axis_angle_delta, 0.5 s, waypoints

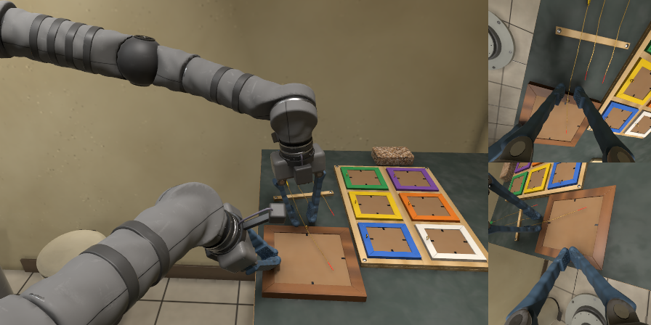R 633 -69 33, 51 39 -76, 24 -92 -32, 0. L 719 51 31, 14 1 -99, 99 9 14, 19. Camera 561 -569 538, 5 86 -51, 100 -6 -1

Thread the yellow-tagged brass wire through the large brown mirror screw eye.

right position: -0.6 -0.3 3.5; rotation: 0.04 0.99 -0.12 0.2; gripper: 4.0
left position: -0.8 0.7 4.5; rotation: 0.42 0.89 -0.20 0.1; gripper: 6.0
